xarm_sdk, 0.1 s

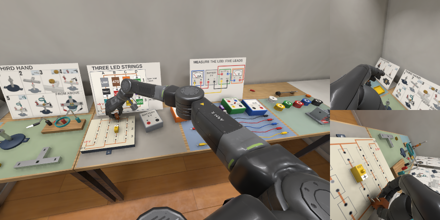R 654 -1 56, 31 1 -95, -4 100 0, 15, tips 15 31 125, 24 61 126, 6 61 126, -10 40 66, -21 39 59. L 435 370 440, 77 -22 -60, -50 -79 -35, 96, tips 15 12 123, 21 -106 124, 4 -106 125, -13 -107 122, -28 -104 102. Base. Head -25 40. Camera 100 -34 560, 65 -33 -69, -43 -90 3
right.set_servo_cartesian([653.8, -1.5, 56.0, 180.0, 18.0, -177.8])
right.set_gripper_position(135)
right.move_thumb(15.1, 31.0, 125.1)
right.move_index(24.0, 61.3, 125.7)
right.move_middle(6.4, 61.3, 125.9)
right.move_ring(-9.8, 40.4, 65.6)
right.move_little(-20.9, 38.7, 59.3)
left.set_servo_cartesian([435.2, 369.6, 440.1, -150.0, -46.2, -55.0])
left.set_gripper_position(850)
left.move_thumb(15.0, 12.0, 123.1)
left.move_index(21.1, -105.6, 124.2)
left.move_middle(4.0, -106.2, 125.3)
left.move_ring(-12.6, -106.9, 121.5)
left.move_little(-28.2, -104.4, 102.2)
base.move(0.0, 0.0, 0.0)
head.move(-25.5, 40.0)

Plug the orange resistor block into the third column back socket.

right.set_servo_cartesian([653.8, -2.4, 57.8, 180.0, 17.9, -177.8])
right.set_gripper_position(2)
right.move_thumb(16.1, 38.0, 123.1)
right.move_index(23.0, 59.3, 124.7)
right.move_middle(6.4, 59.3, 123.9)
right.move_ring(-9.9, 40.4, 65.4)
right.move_little(-21.2, 39.3, 59.1)
left.set_servo_cartesian([435.4, 369.8, 439.9, -150.0, -46.2, -55.0])
head.move(-25.3, 40.0)
